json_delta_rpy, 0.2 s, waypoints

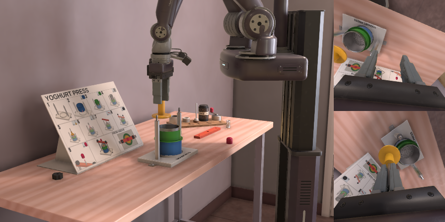R 379 -28 246, 0 -1 -100, -61 79 0, 9. L 374 178 250, 0 -1 -100, 35 94 -1, 54. Base. Camera 333 1658 506, 1 -98 -20, -100 -1 0

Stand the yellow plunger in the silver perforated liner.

{"right": {"position": {"x": -13.5, "y": 43.7, "z": -1.8}, "rotation": {"roll": 0.4, "pitch": 0.1, "yaw": 0.1}, "grip": 0.00}, "left": {"position": {"x": 7.6, "y": 41.0, "z": 15.0}, "rotation": {"roll": 0.4, "pitch": 0.1, "yaw": -8.0}}, "base": {"forward": -0.2, "left": -0.1, "turn_left": 0.0}}
